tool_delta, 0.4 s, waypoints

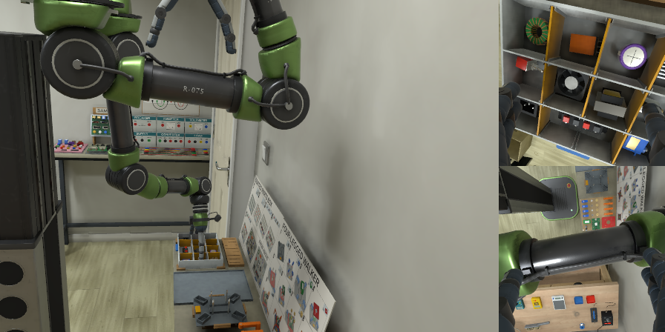R -107 7 772, 0 100 0, 98 0 19, 126, tips 0 -75 146, 12 74 147, -12 74 147. L -147 778 1411, -7 98 20, 32 22 -92, 126, tips 0 76 145, 12 -74 146, -12 -74 147. Base. Camera 1625, 2 30 95, 100 -8 0

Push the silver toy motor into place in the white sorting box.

R500500500500500500500 L497508500501500499500t500496501i500500500m500500500 B500500500
